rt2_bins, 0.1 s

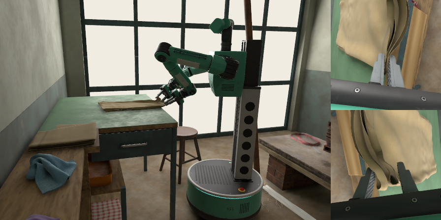R 526 -112 836, 60 59 -54, 54 21 82, 40. L 459 8 833, 84 -6 -54, -54 -20 -82, 7. Base. Camera 348 1745 1225, 7 -97 -25, -100 -7 1

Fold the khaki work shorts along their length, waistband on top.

0 126 128 128 128 128 128 172 128 128 128 128 128 128 238 128 128 128
